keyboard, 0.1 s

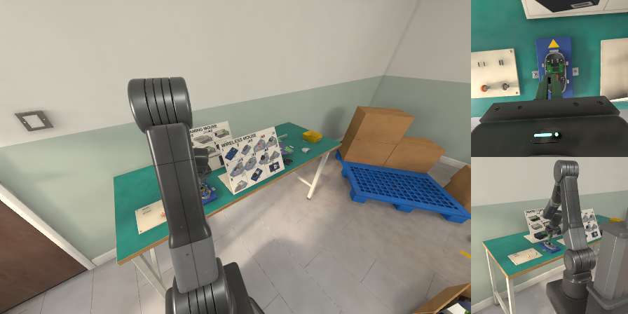R -193 587 610, -19 94 28, 83 0 56, 6. Base. Head -20 34. Camera 687, 0 57 82, 100 0 0

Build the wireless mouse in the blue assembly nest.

> d10 f10 w3 x6
